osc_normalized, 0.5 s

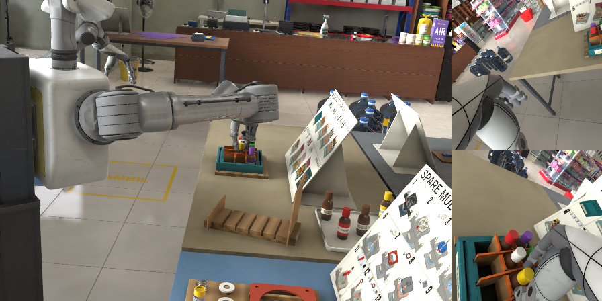R 717 60 82, 0 0 -100, 100 9 0, 17, tips 15 27 134, 16 74 135, 7 47 73, -11 46 65. L 453 500 247, 0 0 -100, -100 0 0, 104, tips 9 10 133, 25 -112 135, 7 -113 135, -11 -113 131. Base. Camera -430 -1271 655, 60 74 -32, 79 -61 7

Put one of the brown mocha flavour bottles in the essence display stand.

[-0.092, -0.163, 0.297, 0.000, 0.000, 0.000, 0.67, 0.000, 0.000, 0.000, 0.000, 0.000, 0.000, 0.000, -0.004, 0.041, 0.008, -0.014, 0.025, 0.000, 0.000, 0.000, 0.000, 0.000, 0.000, -1.00, 0.000, 0.000, 0.000, 0.000, 0.000, 0.000, 0.000, 0.000, 0.000, 0.000, 0.000, 0.000, 0.000, 0.000, 0.000]
